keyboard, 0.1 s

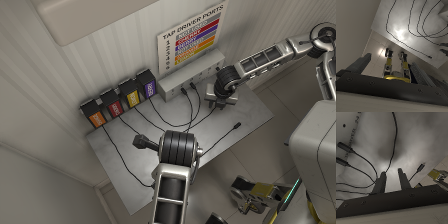R 190 886 412, -1 100 0, 98 1 -19, 33. L 18 642 117, 0 100 0, 63 0 78, 110. Base. Camera 967, 0 92 40, 100 0 0

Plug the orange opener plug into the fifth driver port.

R> d15 f5 s9 e7
